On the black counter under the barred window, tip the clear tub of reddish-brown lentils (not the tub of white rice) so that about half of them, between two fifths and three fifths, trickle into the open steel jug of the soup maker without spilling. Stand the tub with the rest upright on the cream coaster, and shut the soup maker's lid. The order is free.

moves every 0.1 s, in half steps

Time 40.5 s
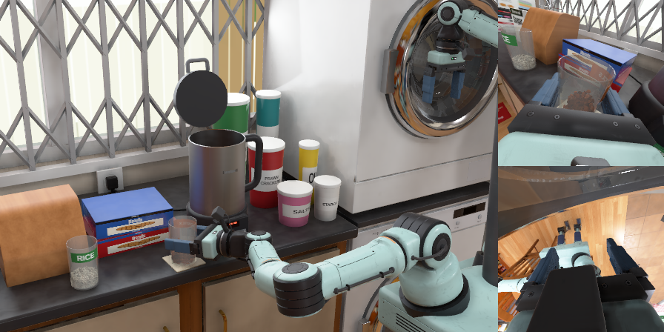C521 R636609660500600500588500548094e687581614 L458685601409511539539500592072e530663507

hold
L500500500
hold
L502492500
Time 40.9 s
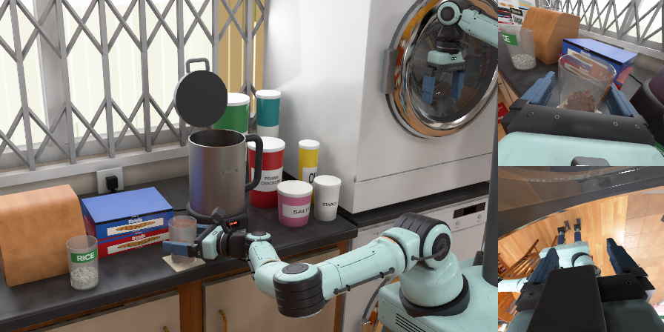C521 R636609660500600500588500548094e687581614 L458686601409511539539500592093e530664506

L507480497
L517456493
L526430488
L533406487
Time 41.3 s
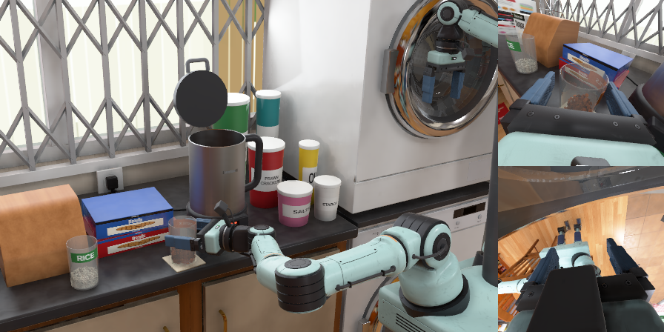C521 R636609660500600500588500548094e687581614 L460679600409511539539500592093e530659505

L533392487
L529384495502502500500
L522378504504504503500
L517374519505510505500
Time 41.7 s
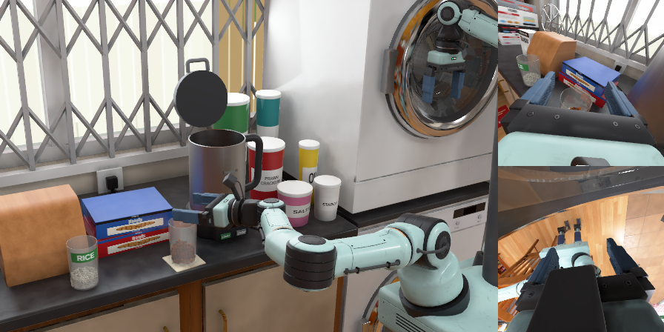C521 R636609660500600500588500548094e687581614 L465662598409510540540500592093e534644502

L515374533507516509500
L513374545508520512500e515438509
L511376553508524512500e511450510
L511376557510524512500e505456517
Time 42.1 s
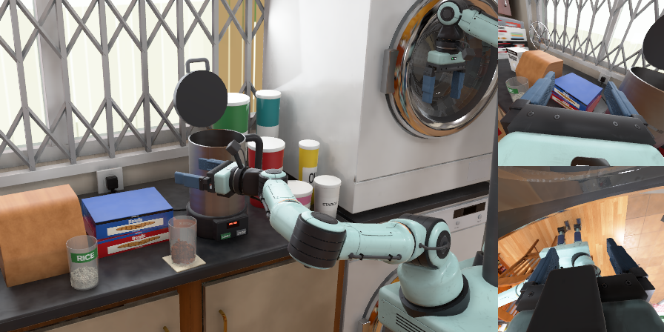C521 R636609660500600500588500548094e687581614 L468641604413504548548498588093e536633503

L513376557510526512500e503464519
L514380563510526514500e498466526
L512386571510524514500e490470537
L512400585510524512500e479476553
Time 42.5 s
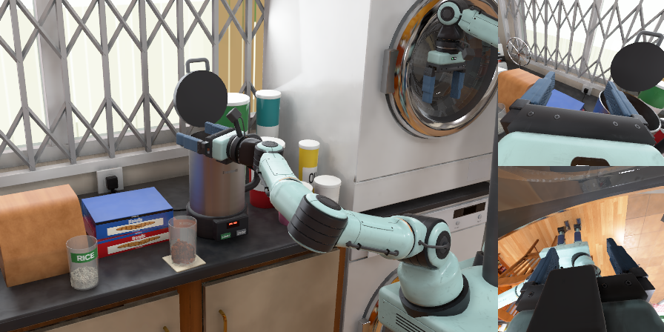C521 R636609660500600500588500548094e687581614 L470619614421495561561498579093e536626507

L513418602510522512500e468486570
L513436614510522512500
L512446622508520512500
L511452626509518510500
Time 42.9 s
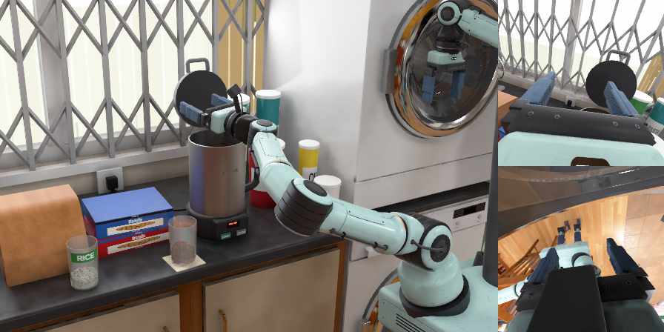C521 R636609660500600500588500548094e687581614 L472604634432485571573498569093e530625521

L511456628509518510500
L513458626509518510500
L512460622507518509500
L510464607507516507500
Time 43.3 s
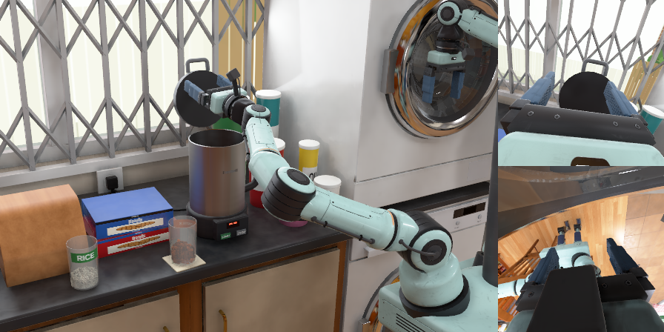C521 R636609660500600500588500548094e687581614 L474597654440478577579499562093e525627540

L508472583505512507500
L505484554503508505500
hold
hold
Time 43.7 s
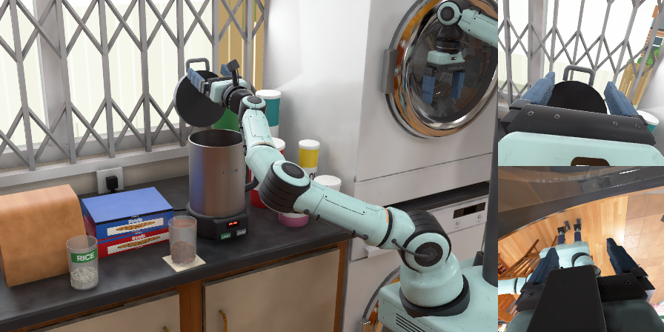C521 R636609660500600500588500548094e687581614 L475592668446474580583500556093e524628550

hold
hold
hold
hold
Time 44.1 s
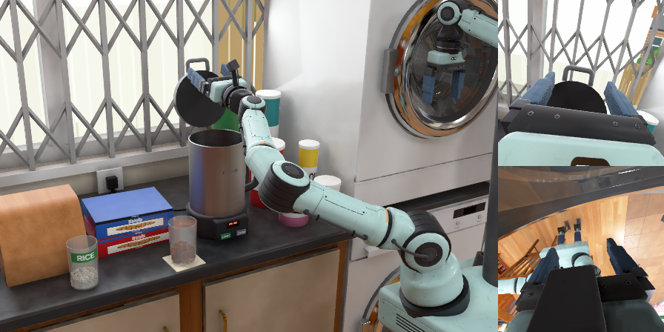C521 R636609660500600500588500548094e687581614 L475592668446474580583500556093e524628551

hold
L498502498
hold
hold
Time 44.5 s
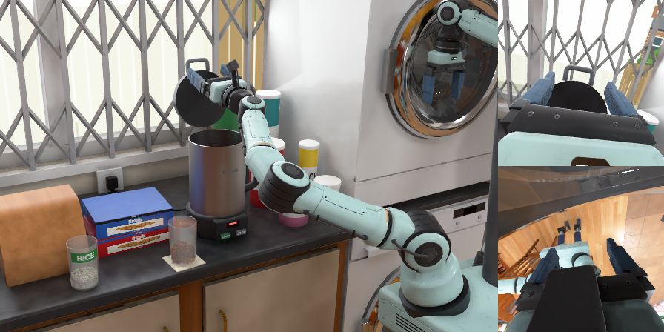C521 R636609660500600500588500548094e687581614 L475592668446474580583500556093e523628550

hold
hold
hold
hold
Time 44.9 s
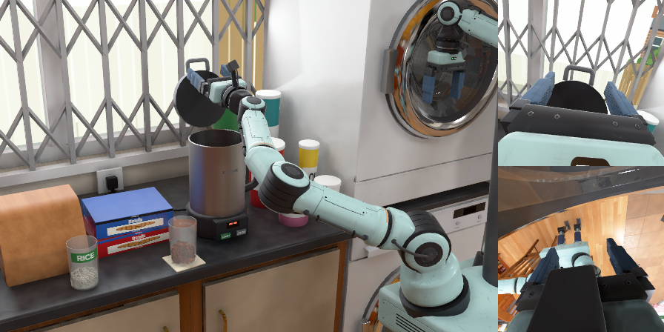C521 R636609660500600500588500548094e687581614 L475593668446474580583500556093e523628550

hold
hold
hold
hold
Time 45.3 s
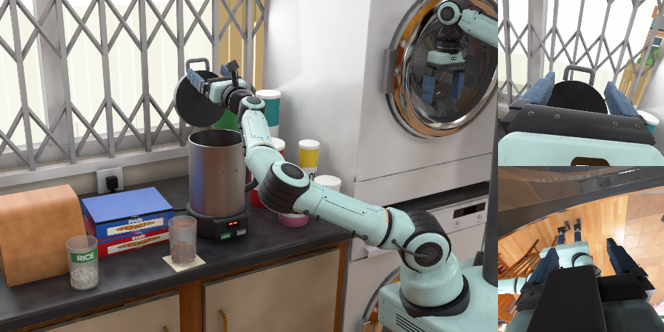C521 R636609660500600500588500548094e687581614 L475593668446474580583500556093e523628550

hold
hold
hold
hold
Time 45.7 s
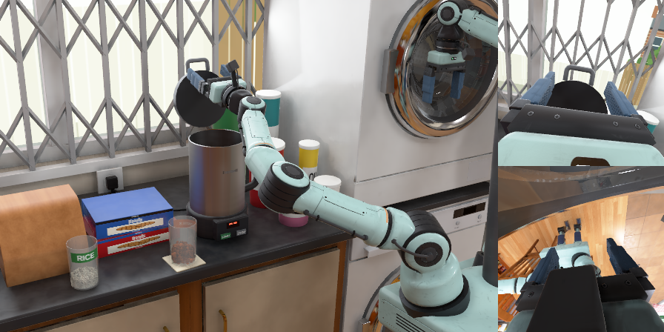C521 R636609660500600500588500548094e687581614 L475593668446474580583500556093e523628550

hold
hold
hold
hold
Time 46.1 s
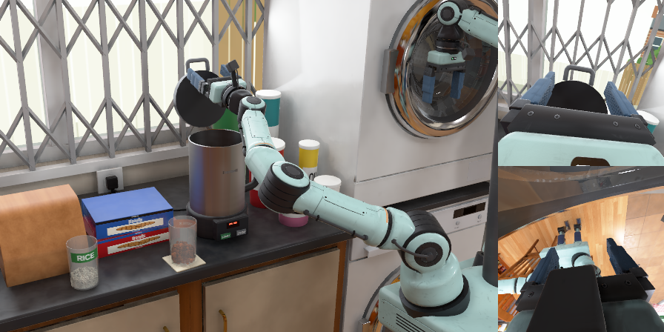C521 R636609660500600500588500548094e687581614 L475593668446474580583500556093e523628550

hold
hold
hold
L494496509
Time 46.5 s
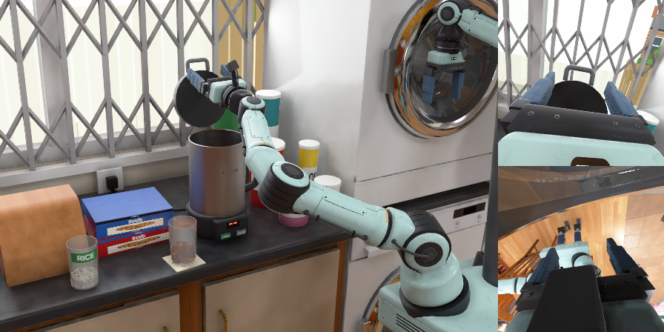C521 R636609660500600500588500548094e687581614 L475593668446474580583500556093e523628550

L484492522
L469488539
L459486552
L461486550
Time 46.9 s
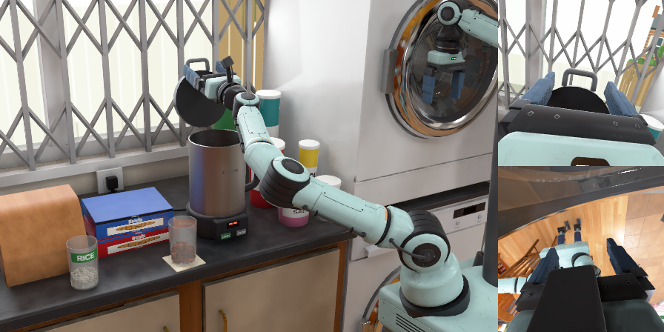C521 R636609660500600500588500548094e687581614 L471591673446474580583500555093e524628558

L471488538
L485492520
L493496507
hold
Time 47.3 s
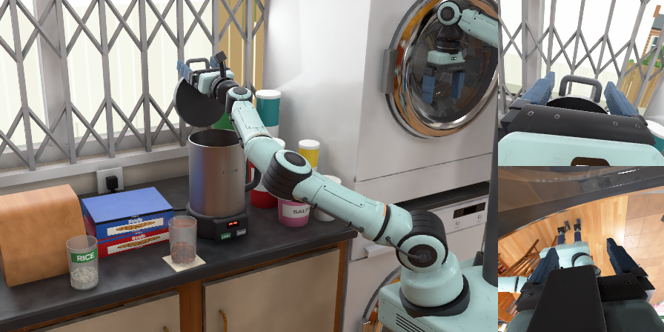C521 R636609660500600500588500548094e687581614 L467589678446474580583500555093e526627565

L500500500500500500476
hold
hold
L498500500
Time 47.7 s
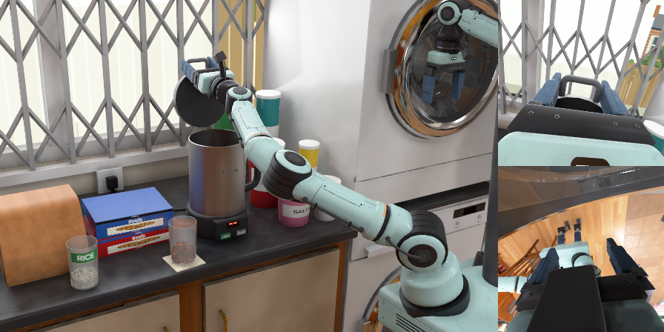C521 R636609660500600500588500548094e687581614 L467589678447474580583500555072e526627565

hold
hold
hold
hold
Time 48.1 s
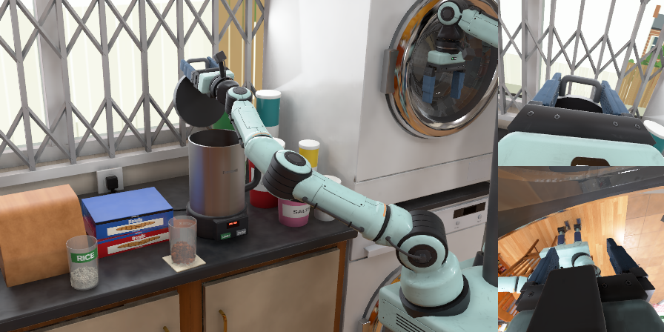C521 R636609660500600500588500548094e687581614 L467589678447474580583500555072e526627565

hold
hold
L506498487
L517496468500502500500
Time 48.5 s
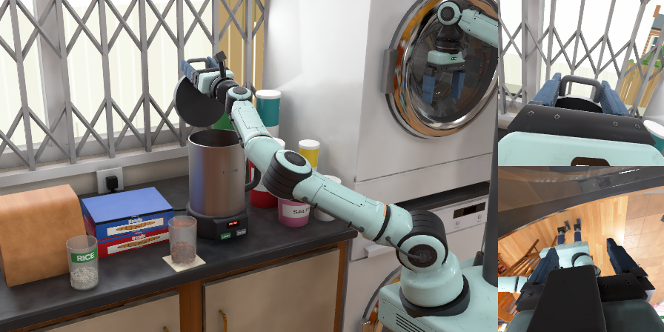C521 R636609660500600500588500548094e687581614 L467589678447474580583500555072e526627564

L533494439500504500500
L547498415500506500500
L555510400500506500500
L558522394500506500500
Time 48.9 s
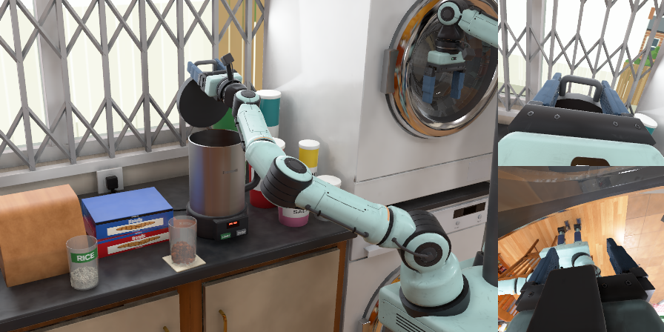C521 R637609660500600500588500548094e687581614 L474588665449474582585500553071e524626549

L556538398500508500500
L553550401498508500500
L550564407498508500500e508546390
L547576415500508500500e509562400
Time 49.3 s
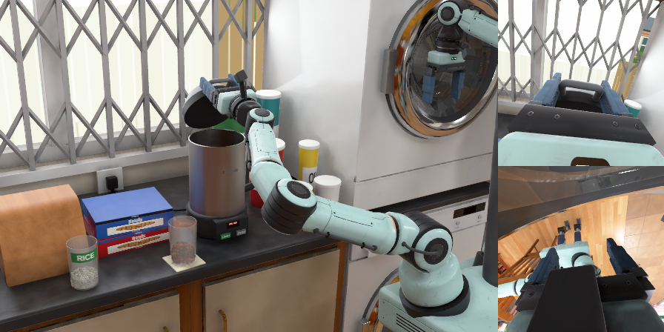C521 R637609660500600500588500548094e687581614 L482595650451474583586500550071e525631528

L541588424500506500500
L536596433
L530606444
L524608453
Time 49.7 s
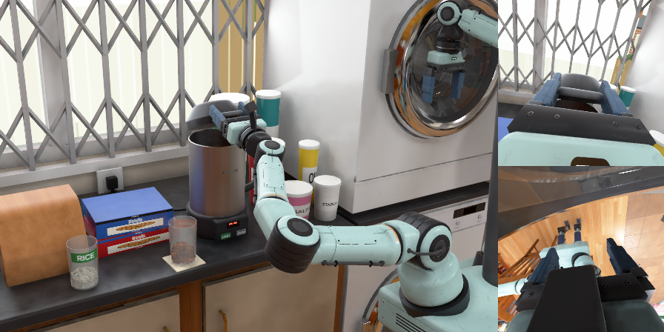C521 R636609660500600500588500548094e687581614 L490612636454473584588500548072e526646514

L515602468
L507582481
L504554490
L501534494
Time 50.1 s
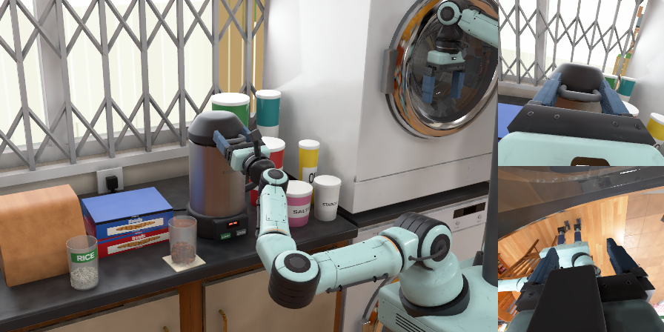C521 R636609660500600500588500548094e687581614 L492625632454473585588501548072e527661510

hold
hold
hold
hold
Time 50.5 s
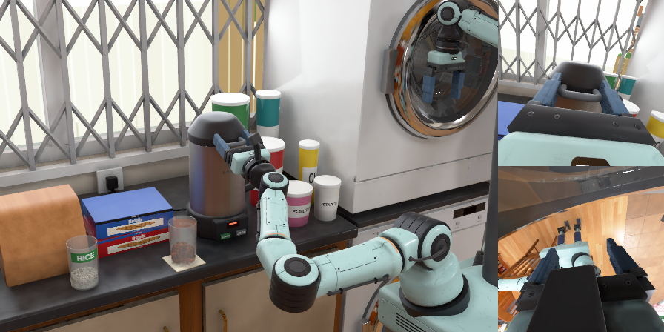C521 R637609660500600500588500548094e687581614 L493628632454473585588501548072e528662510

hold
hold
hold
L500508498498500498522
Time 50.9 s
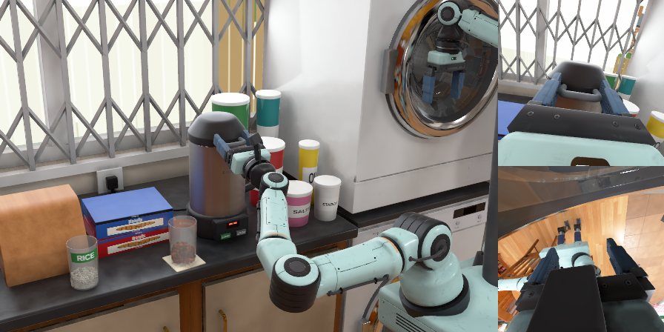C521 R637609660500600500588500548094e687581614 L493628632454473585588500548072e528662510

hold
hold
hold
hold
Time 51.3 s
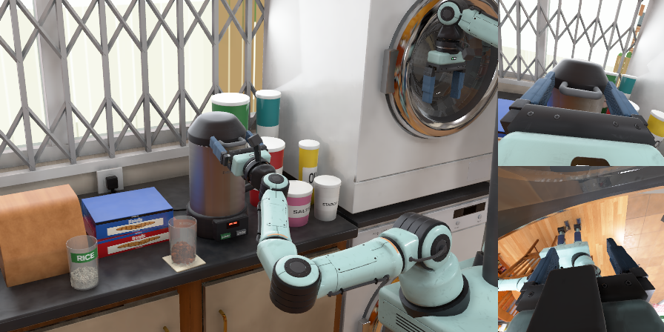C521 R636609660500600500588500548094e687581614 L493629631453474585588500548094e528662510

L503498494
L509494485
L518486466
L529480448
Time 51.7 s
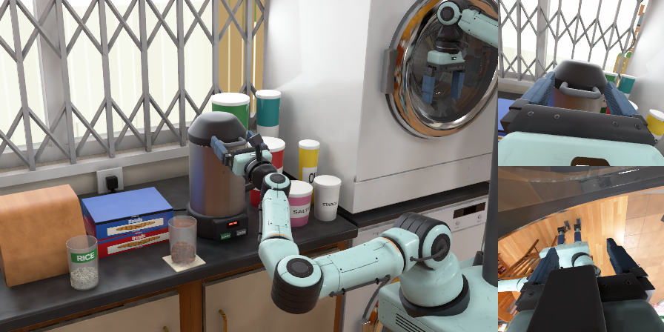C521 R636609660500600500588500548094e687581614 L493628630453474585588500548094e529661507

L535476435
L538474431
L532478442e543476446
L523484459e535476459
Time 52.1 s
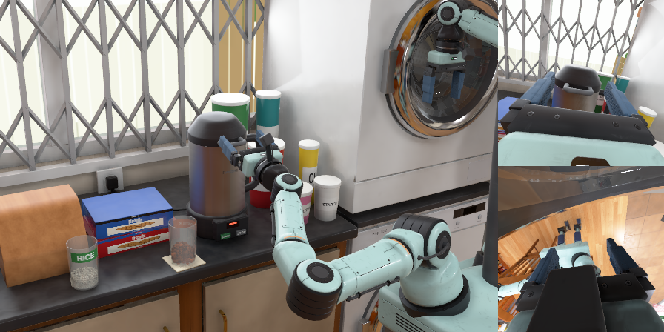C521 R636609660500600500588500548094e687581614 L499624619453474585588500548094e537657496

L514490478e520486477
hold
hold
hold
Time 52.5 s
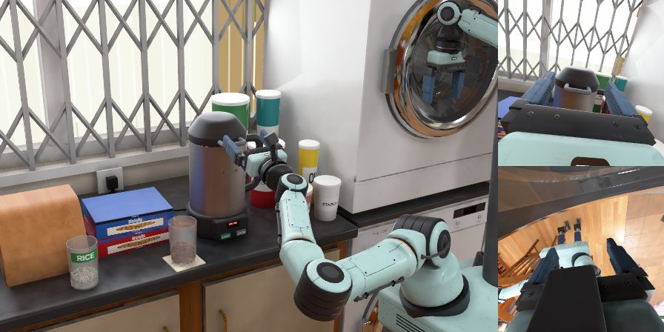C521 R636609660500600500588500548094e687581614 L501622615453474585588500548094e539655493

L500500500
hold
hold
hold
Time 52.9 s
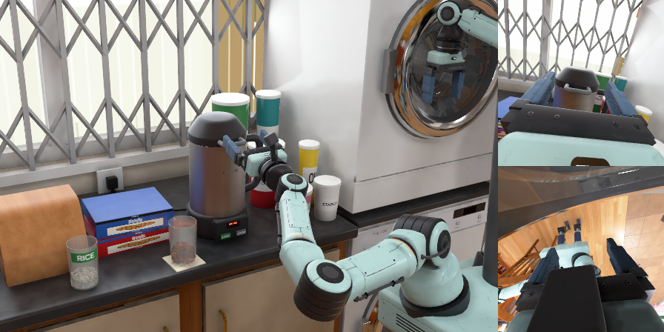C521 R636609660500600500588500548094e687581614 L502622615453474585588500548094e539655493

hold
hold
hold
hold
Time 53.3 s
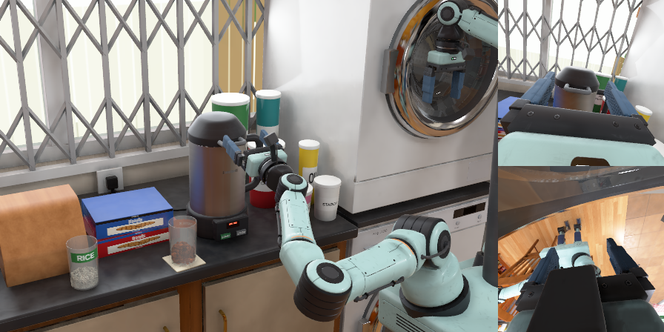C521 R636609660500600500588500548094e687581614 L502622615454474585588500548094e539655493

hold
hold
hold
hold
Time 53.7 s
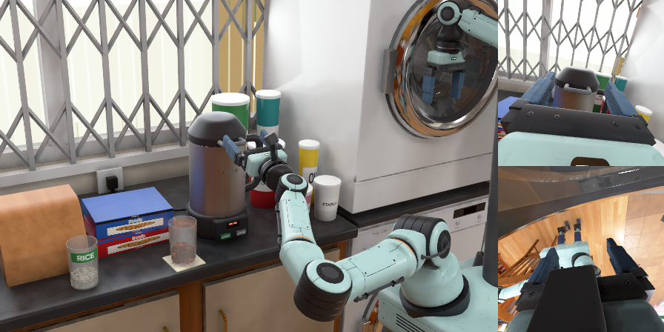C521 R636609660500600500588500548094e687581614 L502622615453474585588500548094e539655493

hold
hold
hold
hold
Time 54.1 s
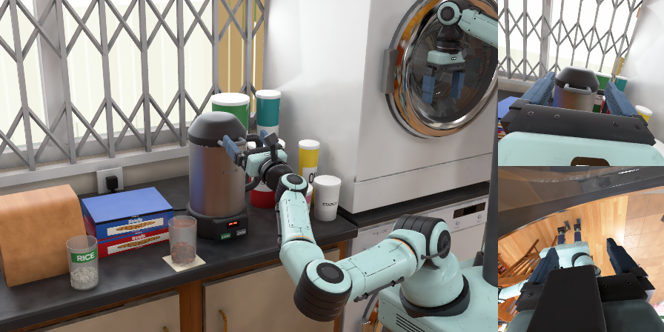C521 R636609660500600500588500548094e687581614 L502622615453474585588500548094e539655493

hold
hold
hold
hold
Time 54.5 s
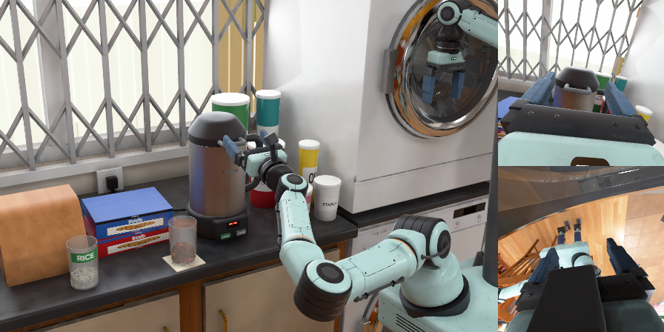C521 R636609660500600500588500548094e687581614 L502622615453474585588500548094e539655493

hold
hold
hold
hold
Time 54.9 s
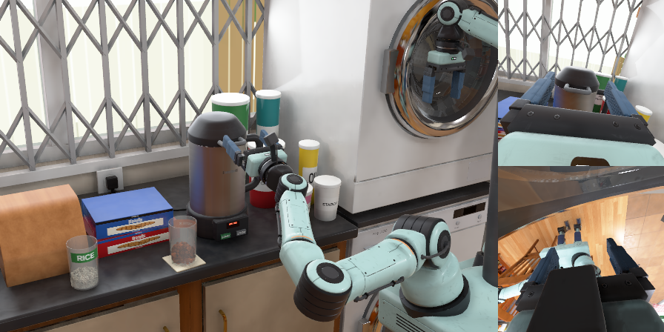C521 R636609660500600500588500548094e687581614 L502622615453474585588500548094e539655493

hold
hold
hold
hold
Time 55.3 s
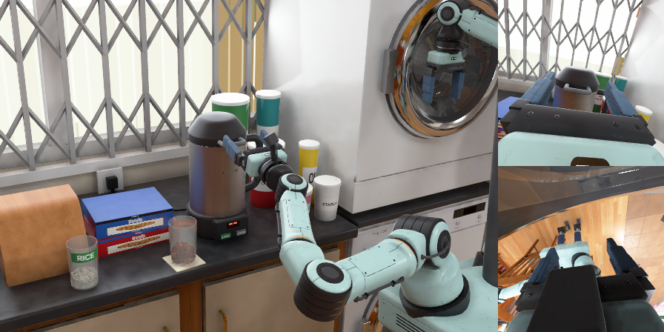C521 R636609660500600500588500548094e687581614 L502622615453474585588500548094e539655493

hold
hold
hold
hold
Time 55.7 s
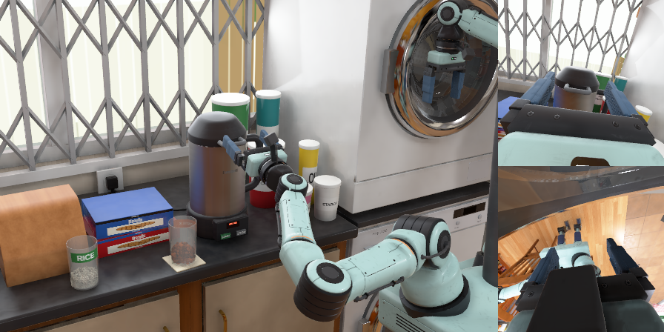C521 R636609660500600500588500548094e687581614 L502622615453474585588500548094e539655493

hold
hold
hold
hold
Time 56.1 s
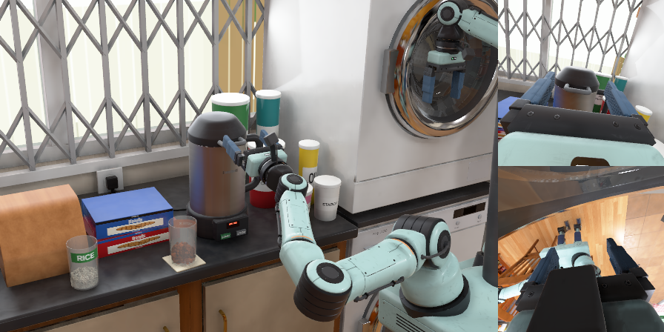C521 R636609660500600500588500548094e687581614 L502622615453474585588500548094e539655493

hold
hold
hold
hold
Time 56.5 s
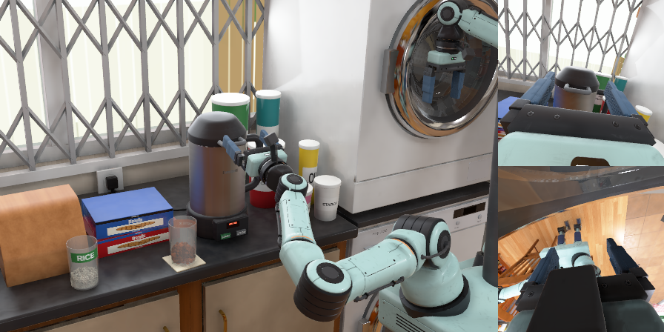C521 R636609660500600500588500548094e687581614 L502622615453474585588500548094e539655493

hold
hold
hold
hold
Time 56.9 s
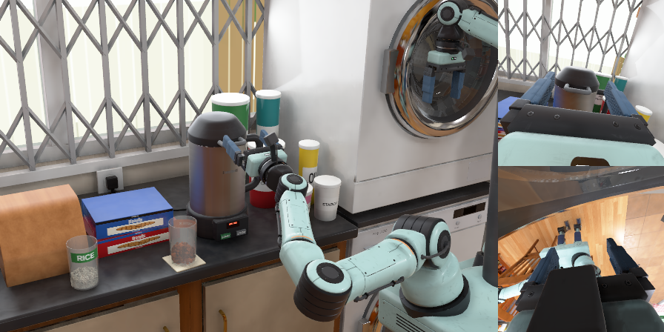C521 R636609660500600500588500548094e687581614 L502622615453474585588500548094e539655493

hold
hold
hold
hold
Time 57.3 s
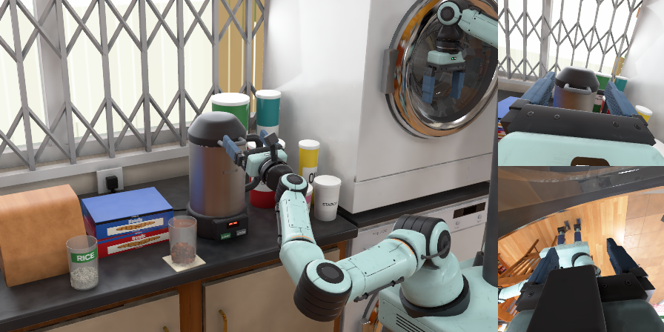C521 R636609660500600500588500548094e687581614 L502622615454474585588500548094e539655493

hold
hold
hold
hold
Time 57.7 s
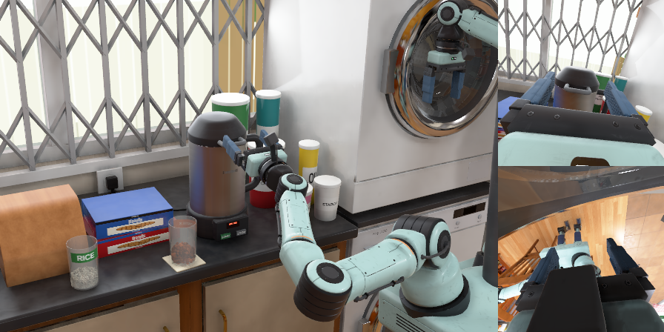C521 R636609660500600500588500548094e687581614 L502622615453474585588500548094e539655493

hold
hold
hold
hold
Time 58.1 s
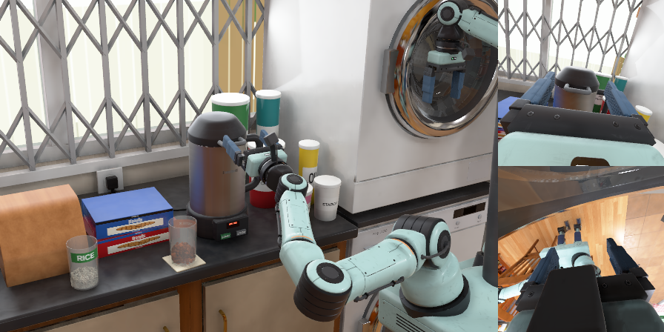C521 R636609660500600500588500548094e687581614 L502622615453474585588500548094e539655493

hold
hold
hold
hold
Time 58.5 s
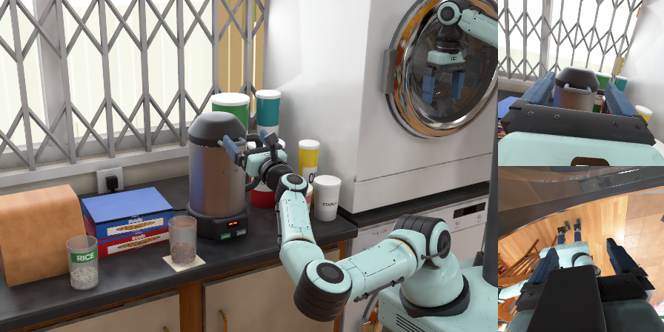C521 R636609660500600500588500548094e687581614 L502622615453474585588500548094e539655493

done
